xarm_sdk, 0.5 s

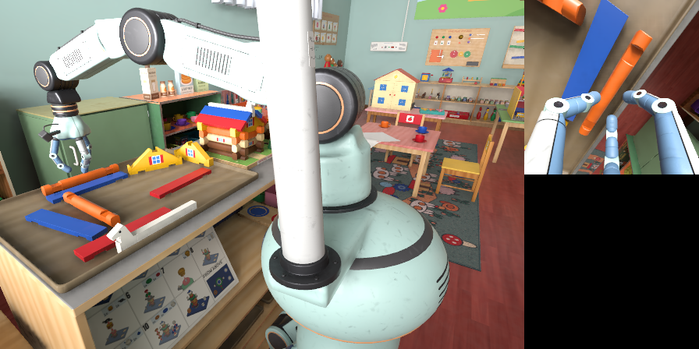R 662 119 876, 0 1 -100, 100 -1 0, 39, tips 0 -27 146, 24 14 147, -24 14 147. Base. Camera -222 487 1197, 51 -76 -40, -83 -56 1
arm.set_servo_cartesian([661.7, 118.7, 875.9, 179.8, -0.4, 89.4])
arm.set_gripper_position(231)
arm.move_thumb(0.0, -26.9, 146.5)
arm.move_index(23.8, 13.6, 146.8)
arm.move_middle(-23.7, 14.0, 146.6)
base.move(0.0, 0.0, 0.0)

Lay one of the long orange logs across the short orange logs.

arm.set_servo_cartesian([661.7, 118.7, 872.9, 179.6, -0.5, 89.4])
arm.set_gripper_position(230)
arm.move_thumb(0.0, -27.7, 146.6)
arm.move_index(24.2, 13.5, 146.8)
arm.move_middle(-23.7, 14.2, 146.4)
base.move(0.0, 0.1, 0.0)
